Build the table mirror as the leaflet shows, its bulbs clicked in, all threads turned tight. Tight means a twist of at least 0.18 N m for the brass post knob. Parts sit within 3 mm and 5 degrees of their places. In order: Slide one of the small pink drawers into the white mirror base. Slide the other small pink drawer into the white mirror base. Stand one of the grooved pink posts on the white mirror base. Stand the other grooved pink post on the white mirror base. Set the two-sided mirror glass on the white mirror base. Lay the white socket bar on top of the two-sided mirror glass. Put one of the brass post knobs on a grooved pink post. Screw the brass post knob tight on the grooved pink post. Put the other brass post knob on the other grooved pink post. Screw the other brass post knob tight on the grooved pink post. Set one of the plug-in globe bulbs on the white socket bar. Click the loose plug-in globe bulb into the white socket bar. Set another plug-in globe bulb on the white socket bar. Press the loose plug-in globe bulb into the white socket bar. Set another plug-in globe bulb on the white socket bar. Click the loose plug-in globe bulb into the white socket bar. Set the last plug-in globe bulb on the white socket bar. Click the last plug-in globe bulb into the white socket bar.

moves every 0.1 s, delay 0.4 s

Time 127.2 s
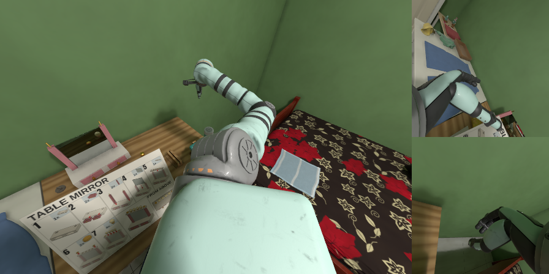C546 R494594423499599512496488599023t513521604i518557605m503557605e552570345 L394591220470499595591471529081t513510603i518411604m503411605e472625143 E420545

hold
hold
hold
R500504488500497499500t499498500i500502500m500503500
R500511477501494497500t499492500i500508500m500508500
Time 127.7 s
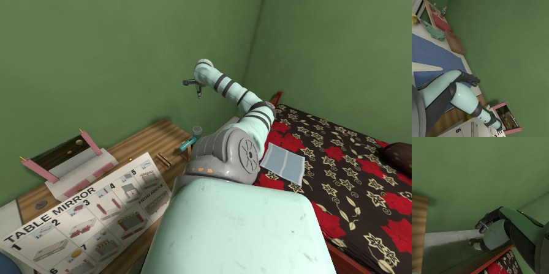C546 R494594423499599512496488599023t513521604i518557605m503557605e550570346 L394591220470499595591471529081t513510603i518411604m503411605e474625142 E420545

R501518467501491495500t500487500i500513500m500513500
R501523460500489494500t500489500
R501526457500488494500
R501527457500487494500
R500529458500488495500
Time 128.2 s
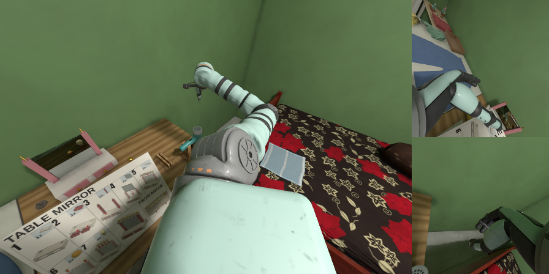C546 R494598416501599513489487599032t512517604i518562605m503562605e555573342 L394591220470499595591471529081t513510603i518411604m503411605e474625142 E420545

R500531459500488495500
R500532460500488494500
R501533462500489494500
R500534463500490495500
R500535464500490495500
